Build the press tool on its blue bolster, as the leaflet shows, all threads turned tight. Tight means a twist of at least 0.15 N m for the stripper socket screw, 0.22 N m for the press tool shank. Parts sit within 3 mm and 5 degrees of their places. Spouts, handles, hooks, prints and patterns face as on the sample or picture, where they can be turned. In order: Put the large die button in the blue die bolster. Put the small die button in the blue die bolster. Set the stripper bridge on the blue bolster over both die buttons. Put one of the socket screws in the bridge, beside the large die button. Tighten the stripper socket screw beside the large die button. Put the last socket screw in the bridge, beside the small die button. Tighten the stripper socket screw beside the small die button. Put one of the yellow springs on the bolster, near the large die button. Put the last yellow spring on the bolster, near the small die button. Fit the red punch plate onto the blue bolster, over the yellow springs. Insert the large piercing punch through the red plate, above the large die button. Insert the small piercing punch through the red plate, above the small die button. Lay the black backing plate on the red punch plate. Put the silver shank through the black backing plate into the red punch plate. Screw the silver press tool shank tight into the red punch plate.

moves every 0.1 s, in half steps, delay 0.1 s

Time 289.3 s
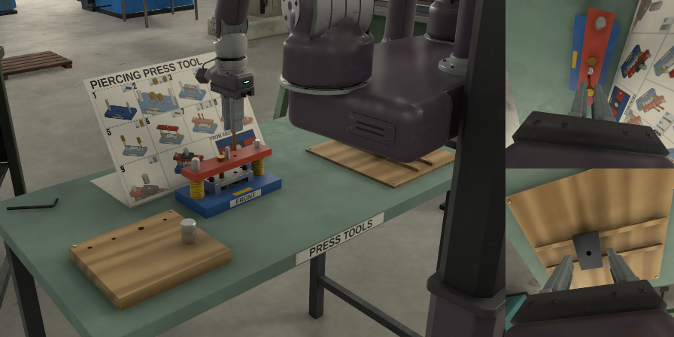C524 R586641601499600499442500582064e589515585 L488615558500600500436500577013e503503518

L500512493504500500500
L500516493504500500500
L500518496
L499522497
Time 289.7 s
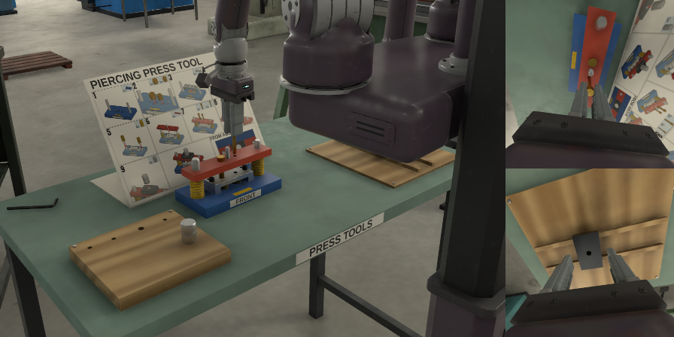C524 R586640601499600499442500582064e589515585 L488618557500600502436498577013e502505518

L499526497
L499534497
L501542498
L499540497
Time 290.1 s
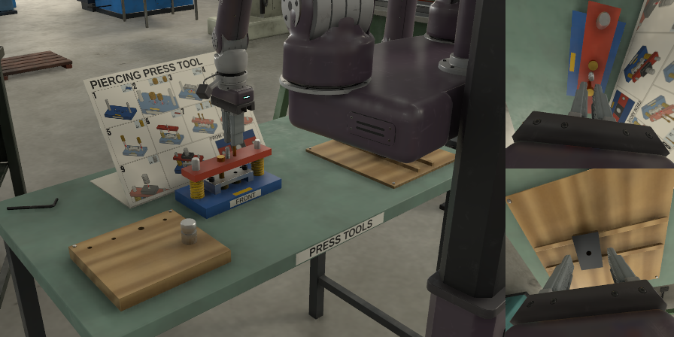C524 R586641601499600499442500582064e589515585 L488625557500600502436498577013e502512520

L500530496
L500514496
hold
L499500497
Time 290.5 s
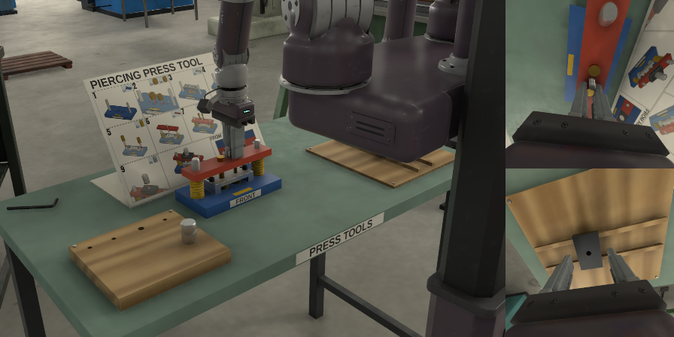C524 R586640601499600499442500582064e589515585 L488631557499600502436498577013e501515521

hold
R499500497
R500506496
R502514497
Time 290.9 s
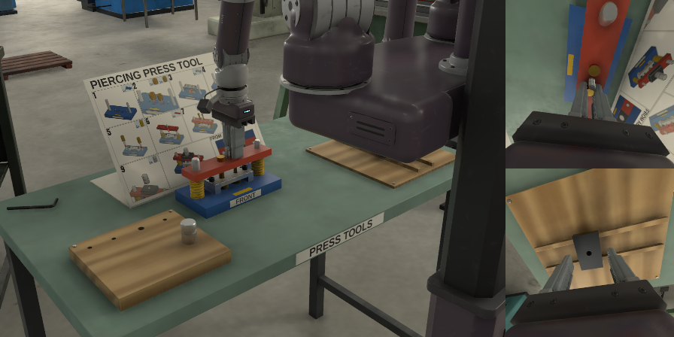C524 R586641601499600499442500582064e589516586 L488631557499600502436498577013e501515521

R502526497
R500534496
R500530496
R500520496
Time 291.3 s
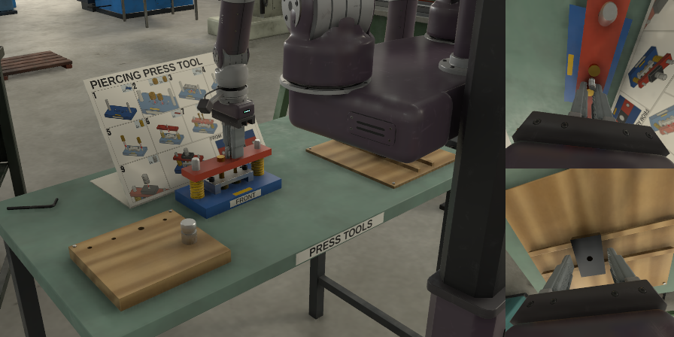C524 R587648601499600499442501582064e589522587 L488631557499600502436498577013e501515521

R499508497
hold
hold
R499496497502500501460
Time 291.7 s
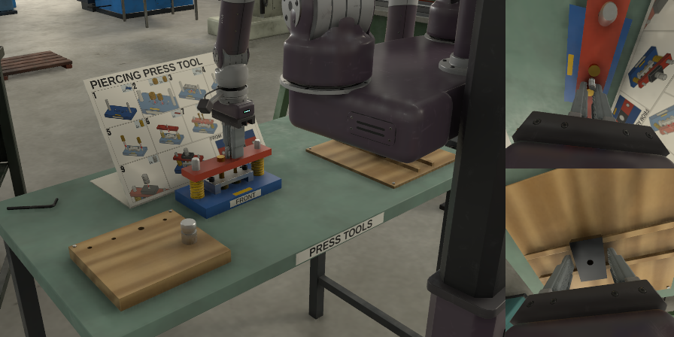C524 R587649600499600499442500582064e589523587 L488631557499600502436498577013e501515521

R501498498502500501460
R501498498500500500460
R501498498500500500490
R498498499500500500490
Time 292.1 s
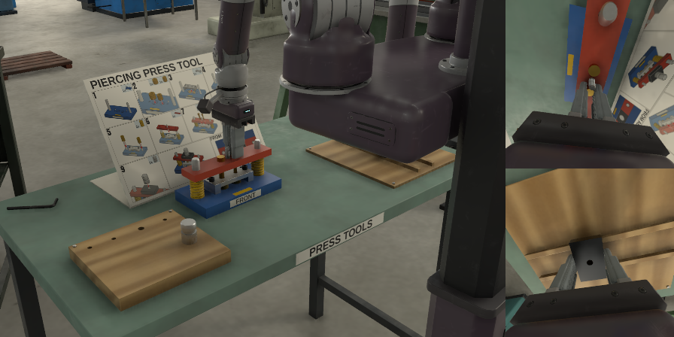C524 R587649600499600499442500581050e589523587 L488631558500600502436498577013e501515521

R498498499501500498490
hold
hold
hold
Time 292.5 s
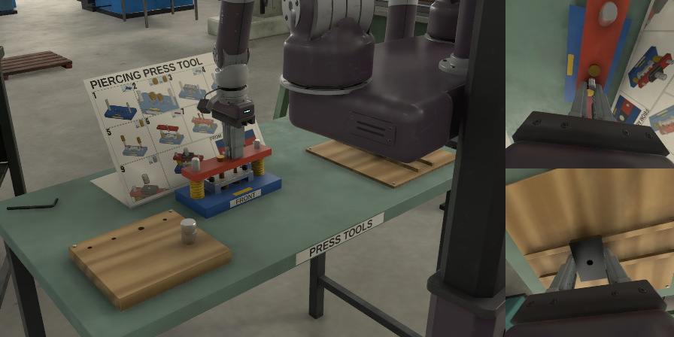C524 R587649601499600500442500581050e589523587 L488631558499600502436498577013e501515521

hold
hold
L499500497500500500510
hold
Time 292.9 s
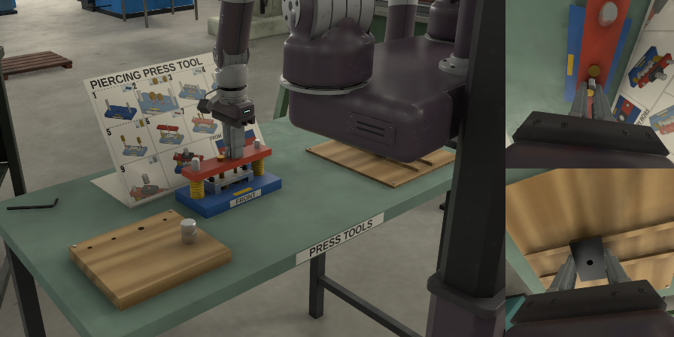C524 R587649601500600500442500581050e589523587 L488631557499600502436498577024e501515521

hold
hold
R501492498 L499492497
R502480497 L499482497
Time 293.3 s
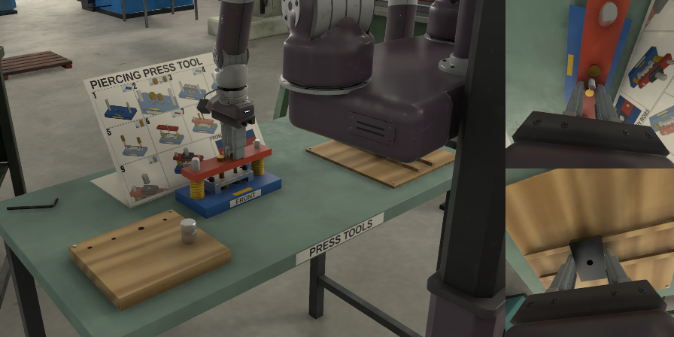C524 R587649600500600500442500581050e589523587 L488630558499600502436498577023e501515520

R492460493 L499466497
R481444481 L500448496
R461438467 L501442487500496500500
R437446450499498502500 L498448473500492500500
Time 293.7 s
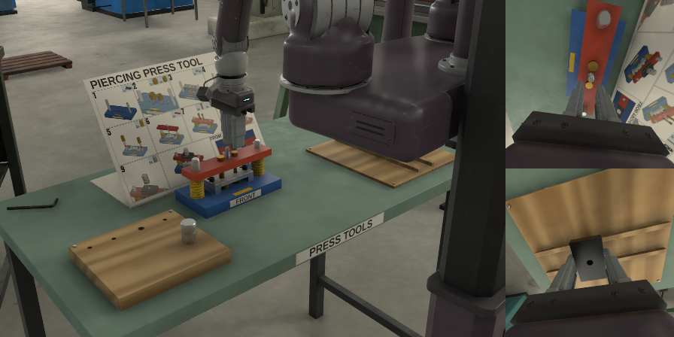C524 R583639597500600500442500582050e585513584 L488621557499600502435498576023e502506518

R419456441 L493464449500484500518
R412466437 L488486423498474499500
R408470439500498500500 L485504402498468499500
R407472441 L481514397498466499500
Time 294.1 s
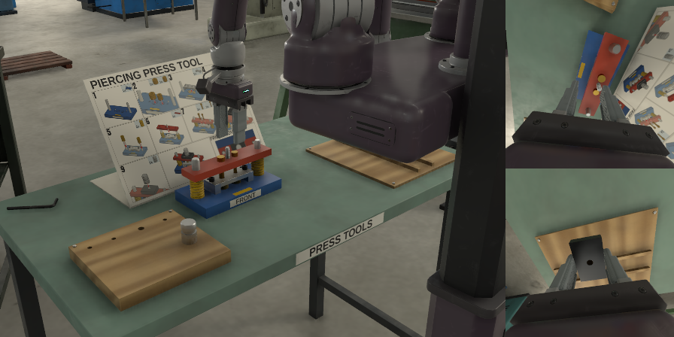C524 R565632585500600500441500581050e569505576 L486617542499600502423498564041e500499511

R406472443499496502500 L478518398498464499500
R405472445 L474520400498464499500
R405470449499498502500 L471520401497466501500
R402470453 L467520400499466502500
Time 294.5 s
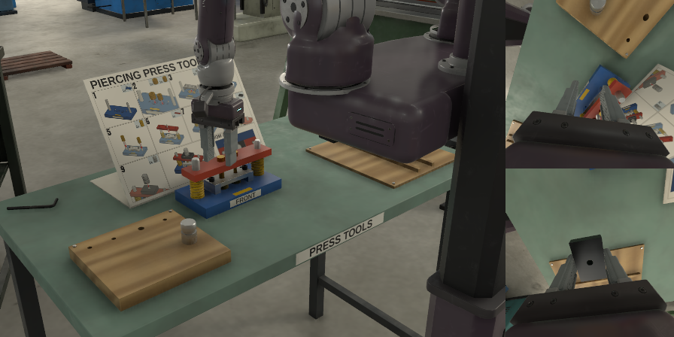C524 R546627573500600500440500580050e552500566 L480622521500600501409499541041e492498503

R399472455499498502500 L463520403500466500500
R399472455499496502500 L459520405498466499500
R399472458e464488474 L460522412498468499500e456522441
R398470459500498500500e455490442 L463524422500470500500e469528439
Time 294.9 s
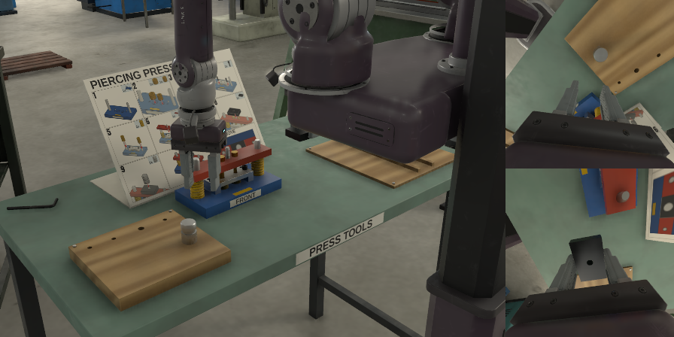C524 R525622564499600499438500579050e538496557 L472627501500600500402500518041e482501492

R399470462501498498500e462494444 L471524443500478500500e477526453
R397470466e466502449 L482520464499488502500e480522476
R398474468499496502500e470510456 L493516481499494502500e486516492
R397476473
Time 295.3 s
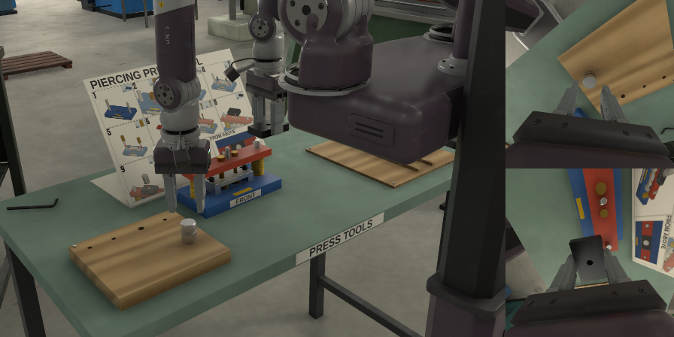C524 R503616557500600500437500577050e530496546 L467631492500600500400500506041e478506485

R407486476
R421504480501498503500 L503498499500500500500
R446518486 L503498499
R475522494
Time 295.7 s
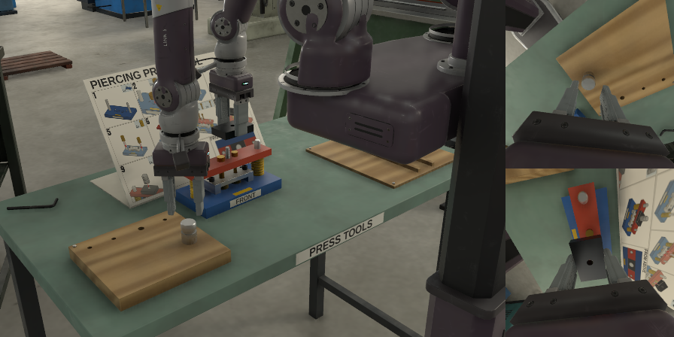C524 R486618552500600500436500577050e525503541 L467632492500600500400500506041e478506485

R494516499
R502506501
R503498499500500500500
R503496499
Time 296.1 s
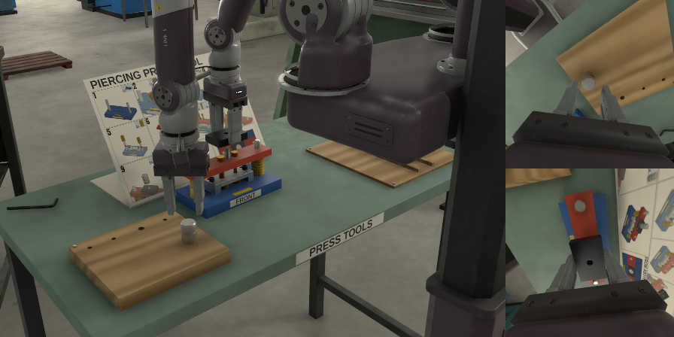C524 R485620552499600499436500577050e524505541 L467631492500600500400500506041e478506485

hold
hold
hold
R505496503 L505498503
hold
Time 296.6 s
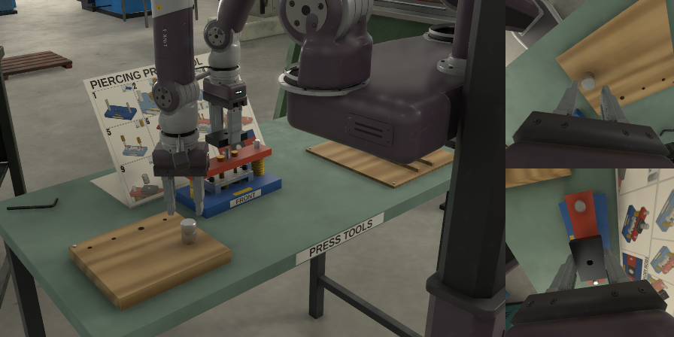C524 R485620552500600500436500577050e524506541 L467632492500600500400500506041e478506485

hold
hold
hold
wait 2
R504504498
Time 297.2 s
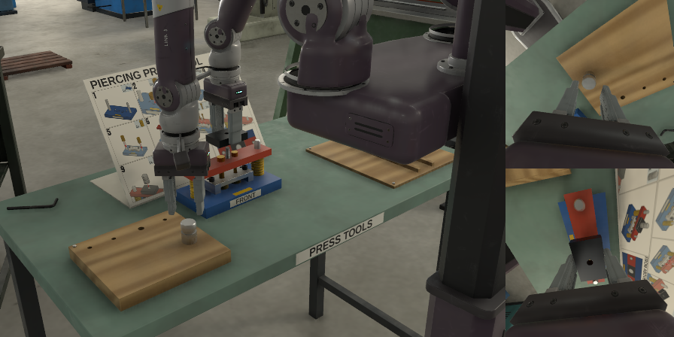C524 R485621553500600500436500577050e524506541 L467632493500600500400500506041e478506485

R505514496
R504518498
R503516499
R503520499
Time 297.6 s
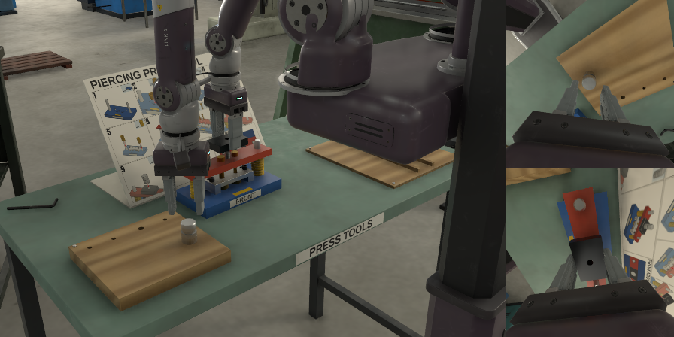C524 R485625552500600500436500577050e522509541 L467632493500600500400500506041e478506485

R503526499
R503524499
R504520500
R503510499
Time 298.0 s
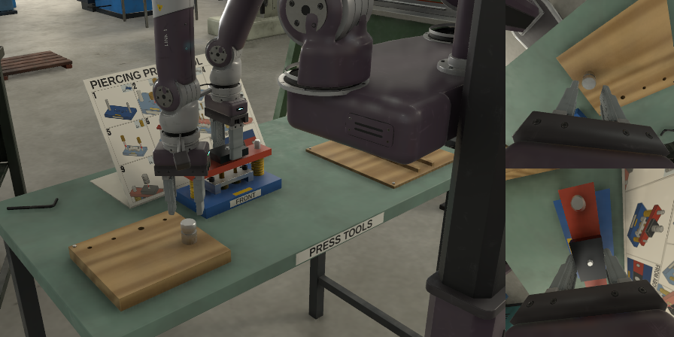C524 R485631552500600500436500577050e521514541 L467632493500600500400500506041e478506485

hold
hold
L503506499
L504518498
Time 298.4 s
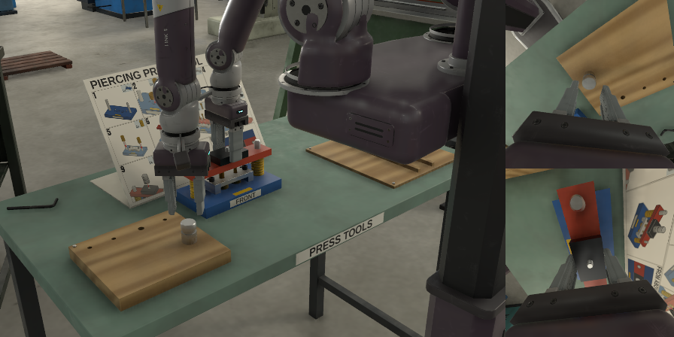C524 R485631552500600500436500577050e521514541 L467632493500600500400500506041e478506486

Re499502502 L505530499e503534499
Re499502502 L504536500e507540497
Re499502502 L504532500e504536498
Re498502503 L503520499e503524499
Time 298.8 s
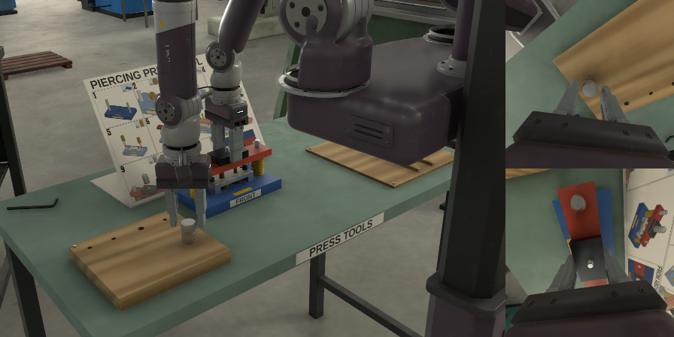C524 R485631552500600499436500577050e521514541 L467639493500600500400500506041e478514485

L503510499
hold
hold
L503496499500500500460
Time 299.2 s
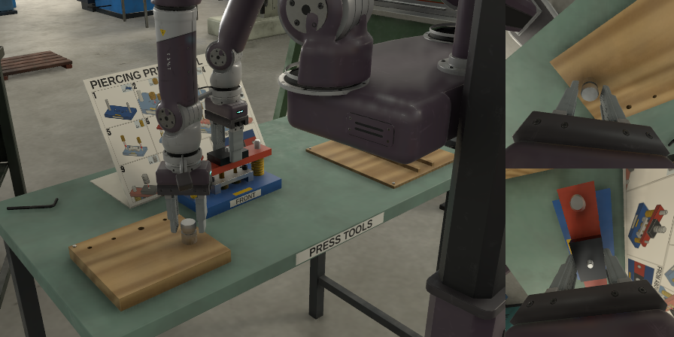C524 R485631552500600499436500577050e521514542 L467641493500600500400500506041e478515485

L503496499500500500460
L503498499500500500471
hold
hold
hold
R503496499
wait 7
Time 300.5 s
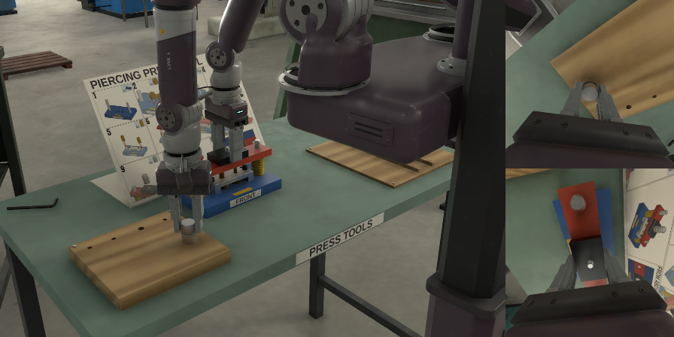C524 R485631552500600499436500577050e521514541 L467641493500600500400500506029e478515485

R503498499500500500510
hold
hold
hold
R503496499
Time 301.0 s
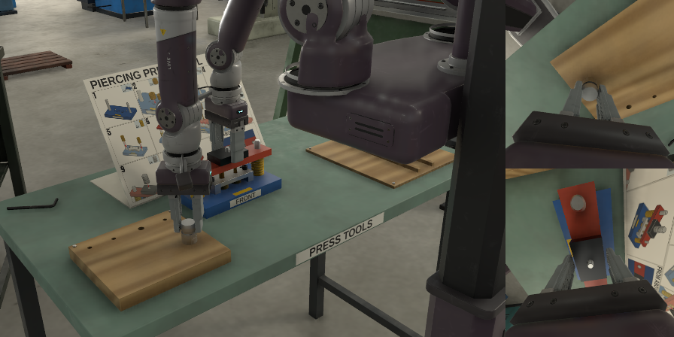C524 R485631552500600499436500577060e521514541 L467641493500600500400500506029e478515485

R502488501
R503478502
R503460502
R510446503 L503496499
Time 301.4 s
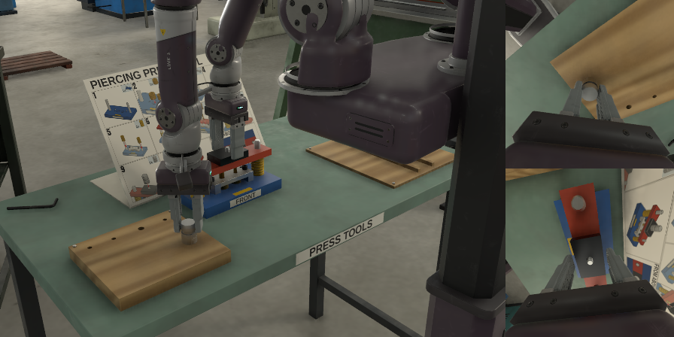C524 R485626552499600500436500577060e522510541 L467641493500600500400500506029e478515485

R533448508 L503486499
R556458515 L503472502
R578472522 L507454516500494500500
R595484525 L511440535500488500500
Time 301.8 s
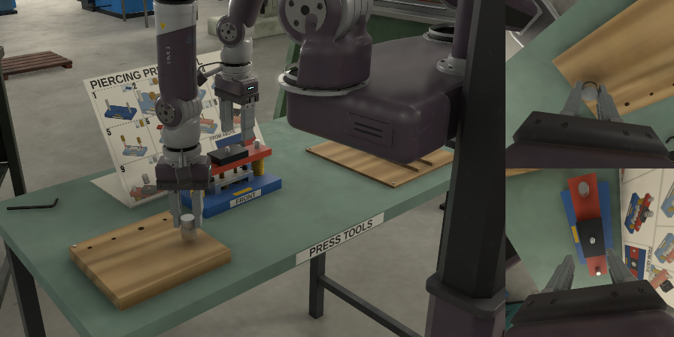C524 R496618555499600500436500577060e528499544 L468636494500600500400500504029e480510485

R603492523 L518440560500482500500
R603496518 L522448579500476500500
R602498513 L526456588500470500500
R599498506 L526462588500470500500
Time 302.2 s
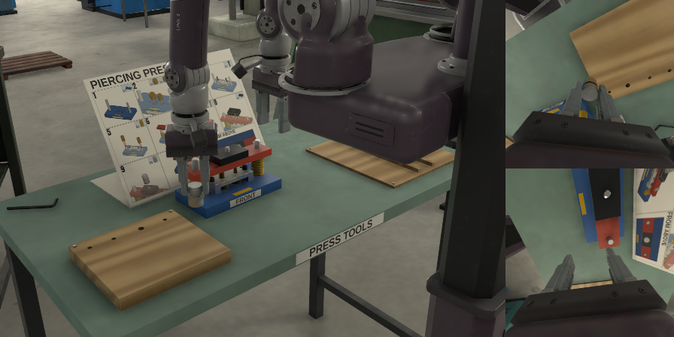C524 R517616560499600499436500577060e535492551 L472625509500600500401500487029e488502493

R586498501 L522470579500474500500
R571498499 L520476564501480498500
R564498499 L517478557503480499500
R566502496 L518472570502476501500
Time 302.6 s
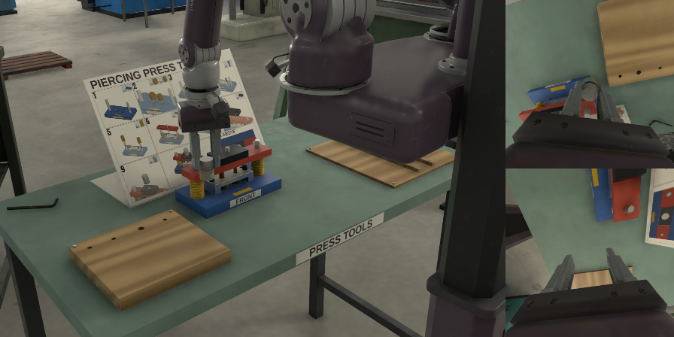C524 R533616560500600500436500577060e541489555 L476619524500600500404500471029e494499499

R571506494 L524468585500472500500
R558512493 L527466594500470500500
R535512496 L527468594501470498500
R515508498e566516453 L524478587501472498500
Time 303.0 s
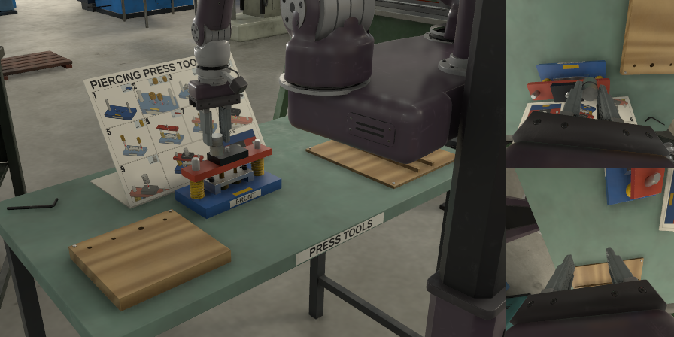C524 R544618559499600499436500577060e544491560 L481613543500600499413500451029e499499507

Re564512448 L522492576502476501500
Re564510445 L514506550502482501500
Re564510448 L507514523
Re564510448 L503512507
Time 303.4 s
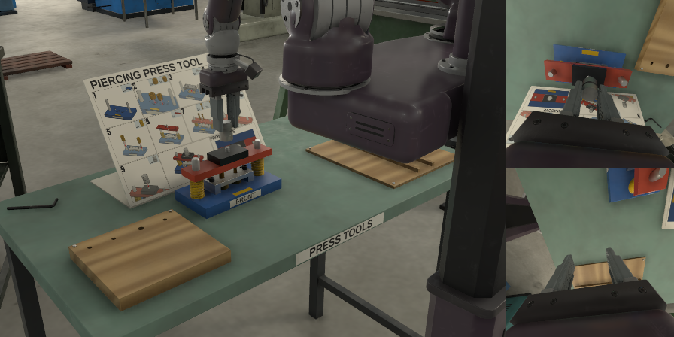C524 R544618559500600499436500577060e544491560 L484614555500600500420500440029e502504513

Re564510448
R504502498
Re564510448
Re565508446
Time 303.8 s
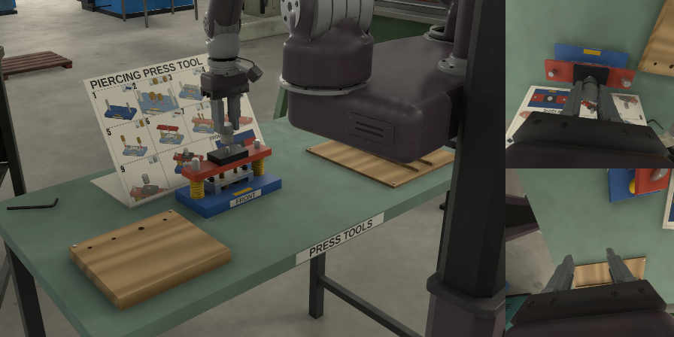C524 R545619559500600499436500577060e544491560 L485614555500600500420500440029e502504513

Re565506446
Re565506446
R499498497e565506443
R500498496e565508443 L500498496
Re565508443
Re565508443 L499496497
Re565508443
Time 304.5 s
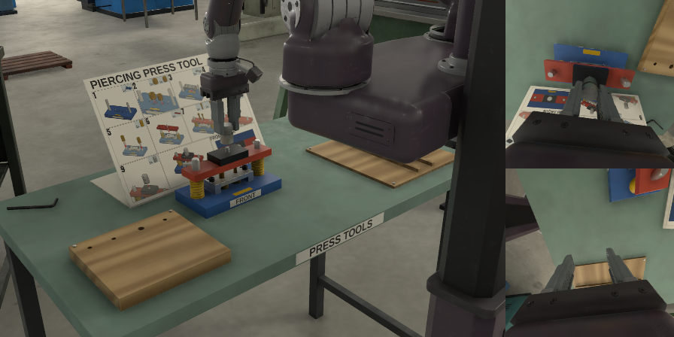C524 R545619559500600499436500577060e544491560 L484614555500600500420500440029e502504513

Re565508443
hold
hold
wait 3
R501500498 L502504497501498498500
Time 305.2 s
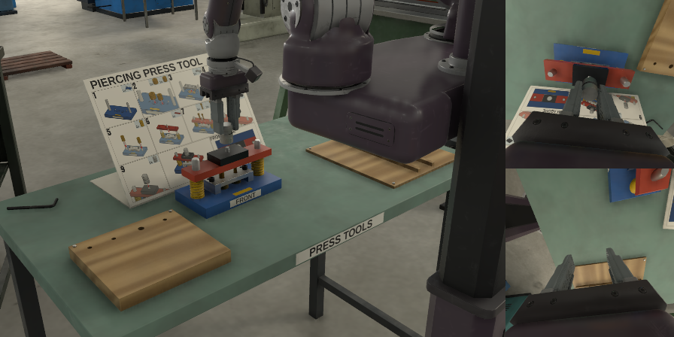C524 R545618559500600499436500577060e544491560 L484614555500600500420500440029e502504513

L503510495
L503512495503500499500
L502512497
L501510498
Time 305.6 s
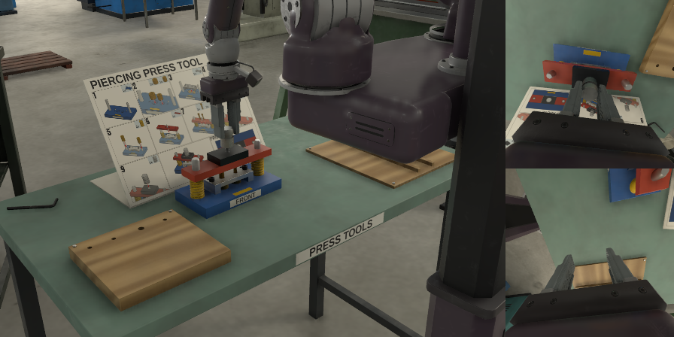C524 R545619559500600499436500577060e544491560 L485617554501600501420501440029e501506513

L501508498
hold
hold
L499500497500542500500
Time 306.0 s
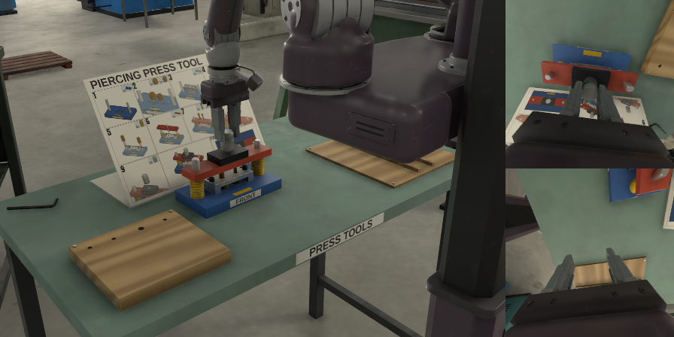C524 R545619559500600499436500577060e544491560 L485619554501600501420501440029e501507513

L501500498500586500500
L502500497502604501500
L501500498502606501500
L501500498502606501500
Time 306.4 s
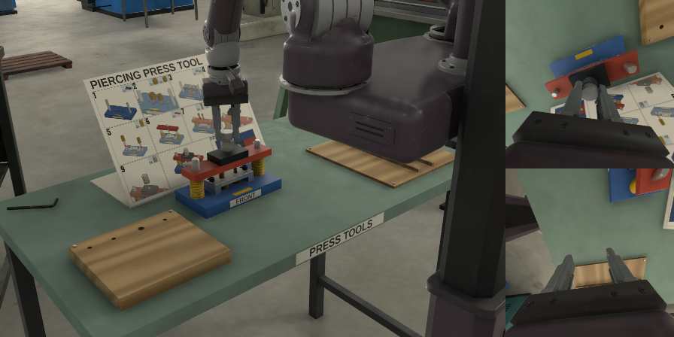C524 R545619559500600499436500577060e544492560 L485619554501600501400501505029e501507513

L501500498502604501500
L501500498502604501500
L501500498502606501500
L501500498502604501500
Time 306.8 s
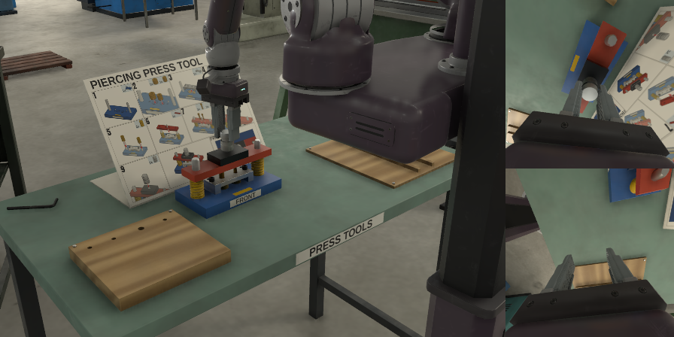C524 R545619559500600499436500577060e544492560 L485619554501600501432500573029e501507514

L501500498502604501500
L502500497502604501500
L502500497503606499500
L501500498503604499500
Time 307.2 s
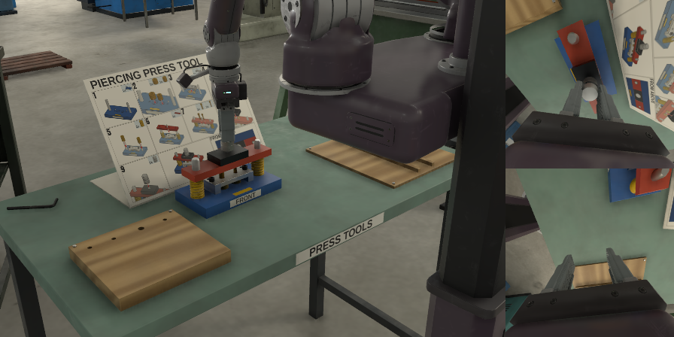C524 R545619559500600499436500577060e544492560 L485619554501600500503500600029e501507514

L501500498503604499500
L502500497504606500500
L502502497503598499510
L502502497503562499509
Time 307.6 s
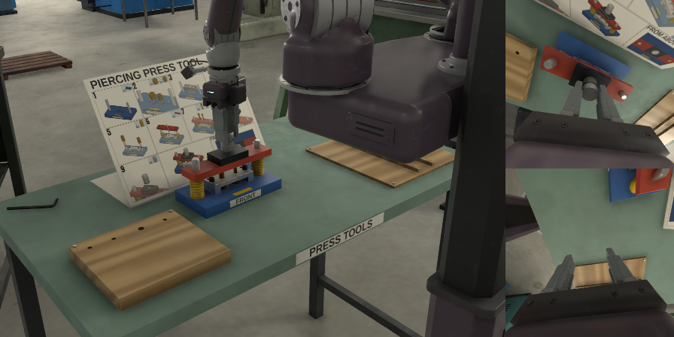C524 R545619559500600499436500577060e544491560 L485619554501600500571500571039e501507514

L500498500503522499500
L500496500502504501500
L500494500499492502500
L501496498499454502500
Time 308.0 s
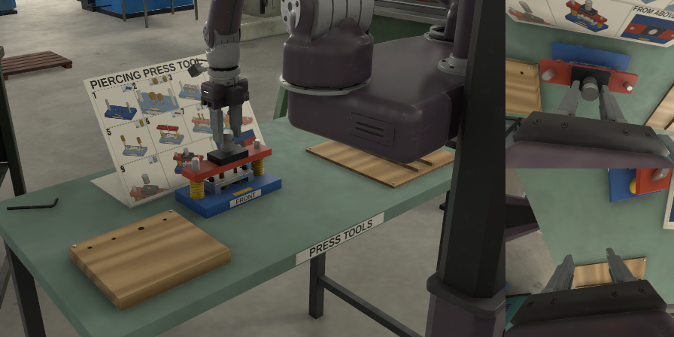C524 R545619559500600499436500577060e544491560 L485619554500600501576500565038e501507514

L501498498500414500500
L501498498500394500500
L501498498500390500500
L501498498500390500500
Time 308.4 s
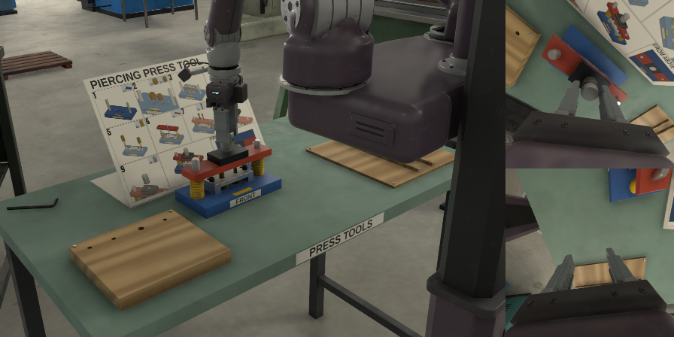C524 R545619559500600499436500577060e544491560 L485619554500600501515499599038e501507514

L501498498500392500500
Re499500502 L502498497500390500500e502506497
L502498497500390500500
L501498498500390500500
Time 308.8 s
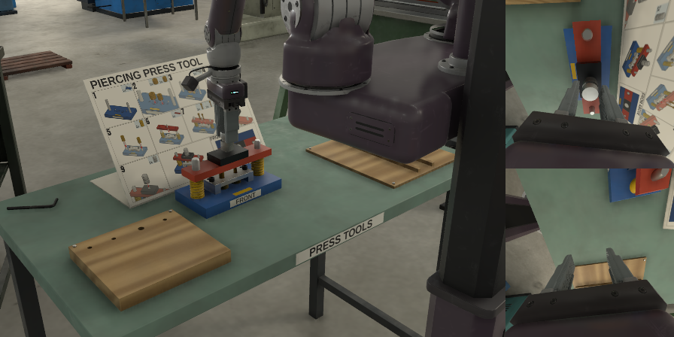C524 R545619559500600499436500577060e544492560 L485619554500600501439499579038e502507513

L499498497500392500500
L499500497500390500500
L501498498500390500500
L501498498500392500500
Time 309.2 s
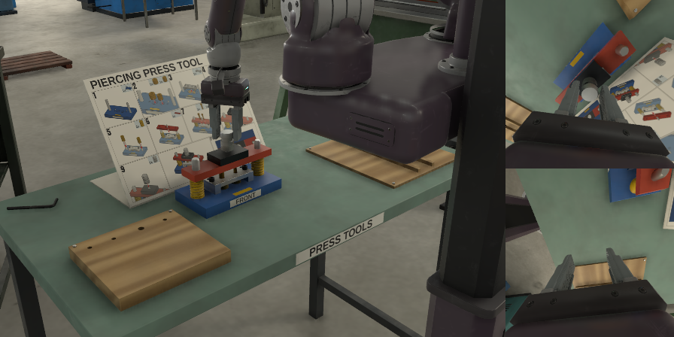C524 R545619559500600499436500577060e544492560 L485619554499600501401499510038e501507513

L501498498500390500500
L501500498501390498500
L501498498501390498500
L501498498500390500500
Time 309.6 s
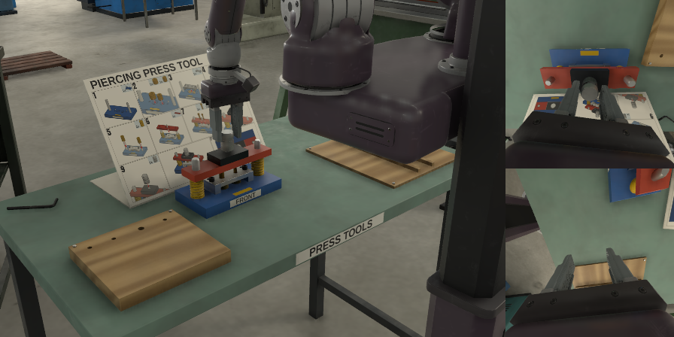C524 R545619559500600499436500577060e544491560 L485619554500600501424500435038e501507514

L501498498500390500500
L501498498500390500500
L501498498500392500500
L501498498500392500500
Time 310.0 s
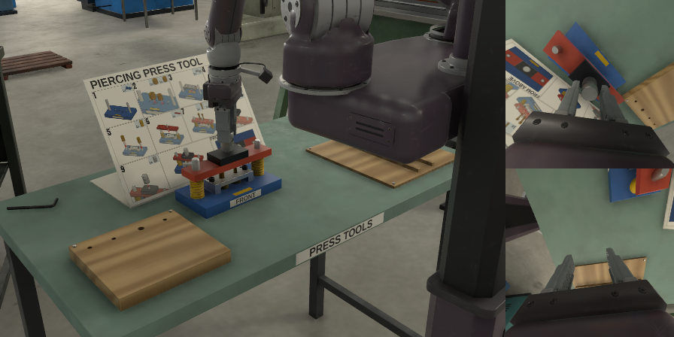C524 R545619559500600499436500577060e544491560 L485619554500600500495500400038e501507514

L501498498500390500500
L501498498500390500500
L501498498500390500500
L501498498502392501500
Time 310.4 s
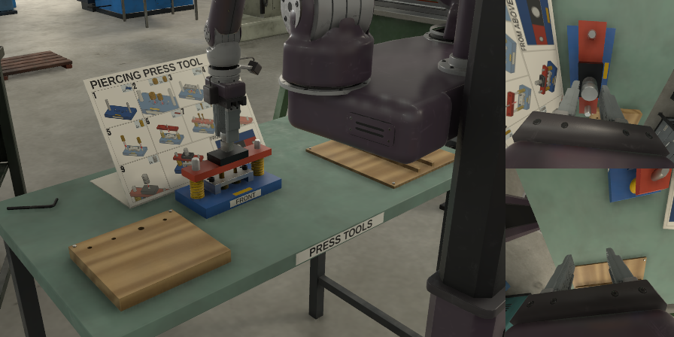C524 R545619559500600499436500577060e544491560 L485619554500600500569500428038e501507514

L502498497502390501500
L502498497500390500500
Re499500502 L499498497500398500500e500508496
L499500497500436500500
